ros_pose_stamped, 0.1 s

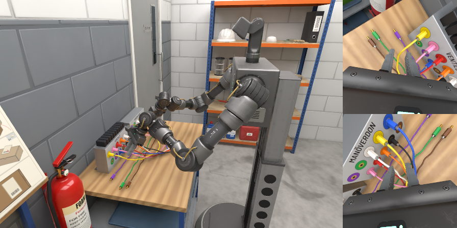R 634 -187 139, 47 -27 -84, -65 -75 -12, 27. L 637 249 145, 48 27 -84, 64 -75 13, 27. Base. Camera 209 1126 771, 20 -90 -40, -98 -22 0
right_pose: {position: {x: 0.6340, y: -0.1870, z: 0.1394}, orientation: {x: 0.892, y: -0.352, z: 0.282, w: 0.042}}
right_gripper: {position: 0.0269}
left_pose: {position: {x: 0.6371, y: 0.2491, z: 0.1455}, orientation: {x: -0.893, y: -0.349, z: -0.281, w: 0.039}}
left_gripper: {position: 0.0269}
base: {forward: 0.0000, left: 0.0000, turn_left: 0.000}

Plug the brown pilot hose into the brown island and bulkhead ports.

right_pose: {position: {x: 0.6293, y: -0.2216, z: 0.1369}, orientation: {x: 0.852, y: -0.429, z: 0.296, w: 0.044}}
left_pose: {position: {x: 0.6316, y: 0.2638, z: 0.1409}, orientation: {x: -0.855, y: -0.424, z: -0.295, w: 0.041}}
base: {forward: 0.0002, left: 0.0000, turn_left: 0.000}
